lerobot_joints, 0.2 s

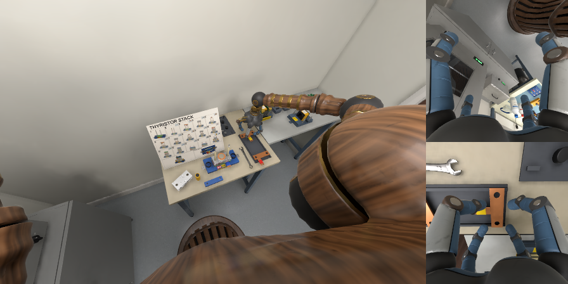R joints 72 81 -114 94 78 -67 73, 610 -513 52, 0 0 -100, 70 -72 0, 70, tips 0 -45 179, 45 0 179, 0 44 179, -45 0 179. L joints 7 110 60 143 -126 -91 -66, 128 525 515, 0 0 -100, 0 -100 0, 195, tips 0 110 179, 110 0 179, 0 -110 179, -110 0 179. Torso joints 477. Base. Head -22 55. Camera 103 -29 850, 53 -22 -82, -38 -93 0
{"right_j1.pos": 72.0, "right_j2.pos": 80.7, "right_j3.pos": -114.1, "right_j4.pos": 94.5, "right_j5.pos": 77.6, "right_j6.pos": -66.9, "right_j7.pos": 72.9, "right_grip.pos": 36, "right_thumb_x.pos": 0.0, "right_thumb_y.pos": -44.7, "right_thumb_z.pos": 179.2, "right_index_x.pos": 44.6, "right_index_y.pos": -0.4, "right_index_z.pos": 178.6, "right_middle_x.pos": -0.2, "right_middle_y.pos": 44.4, "right_middle_z.pos": 178.6, "right_ring_x.pos": -45.0, "right_ring_y.pos": 0.0, "right_ring_z.pos": 178.6, "left_j1.pos": 7.0, "left_j2.pos": 110.2, "left_j3.pos": 59.5, "left_j4.pos": 143.0, "left_j5.pos": -126.0, "left_j6.pos": -90.8, "left_j7.pos": -65.8, "left_grip.pos": 100, "left_thumb_x.pos": 0.0, "left_thumb_y.pos": 109.8, "left_thumb_z.pos": 178.8, "left_index_x.pos": 109.8, "left_index_y.pos": 0.0, "left_index_z.pos": 178.8, "left_middle_x.pos": 0.0, "left_middle_y.pos": -109.8, "left_middle_z.pos": 178.8, "left_ring_x.pos": -109.8, "left_ring_y.pos": 0.0, "left_ring_z.pos": 178.8, "t1.pos": 476.7, "forward.pos": 0.0, "left.pos": 0.0, "turn_left.pos": 0.0, "pan.pos": -22.0, "tilt.pos": 54.9}

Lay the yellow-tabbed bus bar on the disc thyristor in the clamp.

{"right_j1.pos": 71.4, "right_j2.pos": 78.6, "right_j3.pos": -115.0, "right_j4.pos": 92.7, "right_j5.pos": 76.0, "right_j6.pos": -65.9, "right_j7.pos": 72.6, "right_grip.pos": 35, "right_thumb_x.pos": 0.0, "right_thumb_y.pos": -44.7, "right_thumb_z.pos": 178.7, "right_index_x.pos": 44.7, "right_index_y.pos": -0.4, "right_index_z.pos": 178.5, "right_middle_x.pos": -0.2, "right_middle_y.pos": 44.5, "right_middle_z.pos": 178.5, "right_ring_x.pos": -45.3, "right_ring_y.pos": 0.0, "right_ring_z.pos": 178.5, "left_j1.pos": 7.0, "left_j2.pos": 110.2, "left_j3.pos": 59.5, "left_j4.pos": 143.0, "left_j5.pos": -126.0, "left_j6.pos": -90.7, "left_j7.pos": -65.8, "left_grip.pos": 100, "left_thumb_x.pos": 0.0, "left_thumb_y.pos": 109.8, "left_thumb_z.pos": 178.8, "left_index_x.pos": 109.9, "left_index_y.pos": 0.0, "left_index_z.pos": 178.8, "left_middle_x.pos": 0.0, "left_middle_y.pos": -109.9, "left_middle_z.pos": 178.8, "left_ring_x.pos": -109.9, "left_ring_y.pos": 0.0, "left_ring_z.pos": 178.8, "t1.pos": 476.7, "forward.pos": 0.0, "left.pos": 0.1, "turn_left.pos": 0.0, "pan.pos": -22.0, "tilt.pos": 54.9}
